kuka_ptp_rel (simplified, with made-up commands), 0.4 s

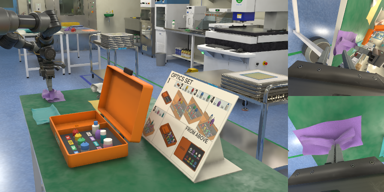R joints 89 -12 -120 68 -61 10 15, 520 40 57, -1 1 -100, -38 -92 0, 2. L joints 72 11 -131 17 -44 83 -78, 606 205 43, -29 -71 -65, -25 -60 76, 41. Torso joints 786. Base. Camera -403 -1617 543, 69 67 -28, 69 -72 0

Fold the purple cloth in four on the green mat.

R: PTP_REL {A1 -1.54, A2 -1.07, A3 2.42, A4 8.59, A5 -1.76, A6 -6.70, A7 8.36}
R: GRIP(0.0)
L: PTP_REL {A1 0.04, A2 0.01, A3 0.09, A4 0.08, A5 -0.28, A6 -0.10, A7 -0.24}
